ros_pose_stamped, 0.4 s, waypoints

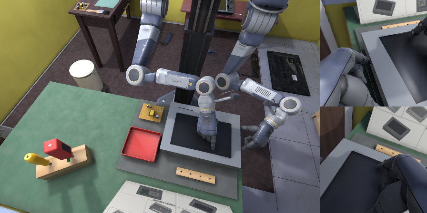R 465 152 907, 0 38 -92, 100 -1 0, 73, tips 16 -13 123, 16 106 124, 6 44 74, -10 40 66, -22 39 59. L 441 275 878, 0 -59 -81, -100 0 0, 72, tips 14 12 123, 15 -106 124, 6 -44 74, -10 -40 66, -21 -39 60. Base. Camera 768 -24 1576, -50 -11 -86, -23 97 1
right_pose: {position: {x: 0.4653, y: 0.1524, z: 0.9074}, orientation: {x: -0.697, y: -0.690, z: -0.138, w: 0.137}}
right_gripper: {position: 0.0728}
right_thumb: {thumb_x: 0.0158, thumb_y: -0.0132, thumb_z: 0.1227}
right_index: {index_x: 0.0156, index_y: 0.1056, index_z: 0.1238}
right_middle: {middle_x: 0.0060, middle_y: 0.0437, middle_z: 0.0743}
right_ring: {ring_x: -0.0098, ring_y: 0.0400, ring_z: 0.0661}
right_little: {little_x: -0.0217, little_y: 0.0392, little_z: 0.0594}
left_pose: {position: {x: 0.4410, y: 0.2745, z: 0.8780}, orientation: {x: 0.671, y: -0.673, z: 0.219, w: 0.219}}
left_gripper: {position: 0.0721}
left_thumb: {thumb_x: 0.0144, thumb_y: 0.0125, thumb_z: 0.1229}
left_index: {index_x: 0.0148, index_y: -0.1057, index_z: 0.1236}
left_middle: {middle_x: 0.0063, middle_y: -0.0436, middle_z: 0.0742}
left_ring: {ring_x: -0.0100, ring_y: -0.0401, ring_z: 0.0665}
left_little: {little_x: -0.0210, little_y: -0.0386, little_z: 0.0597}
base: {forward: 0.0000, left: 0.0000, turn_left: 0.000}

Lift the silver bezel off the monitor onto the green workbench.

right_pose: {position: {x: 0.4645, y: 0.1528, z: 0.9002}, orientation: {x: -0.697, y: -0.690, z: -0.136, w: 0.136}}
right_gripper: {position: 0.0716}
right_thumb: {thumb_x: 0.0149, thumb_y: -0.0120, thumb_z: 0.1231}
right_index: {index_x: 0.0156, index_y: 0.1056, index_z: 0.1242}
right_middle: {middle_x: 0.0060, middle_y: 0.0437, middle_z: 0.0742}
right_ring: {ring_x: -0.0098, ring_y: 0.0401, ring_z: 0.0665}
right_little: {little_x: -0.0215, little_y: 0.0392, little_z: 0.0594}
left_pose: {position: {x: 0.4412, y: 0.2688, z: 0.8788}, orientation: {x: 0.671, y: -0.674, z: 0.219, w: 0.219}}
left_gripper: {position: 0.0716}
left_thumb: {thumb_x: 0.0151, thumb_y: 0.0120, thumb_z: 0.1231}
left_index: {index_x: 0.0156, index_y: -0.1057, index_z: 0.1242}
left_middle: {middle_x: 0.0063, middle_y: -0.0436, middle_z: 0.0741}
left_ring: {ring_x: -0.0101, ring_y: -0.0402, ring_z: 0.0667}
left_little: {little_x: -0.0207, little_y: -0.0385, little_z: 0.0597}
base: {forward: -0.0001, left: 0.0001, turn_left: 0.000}
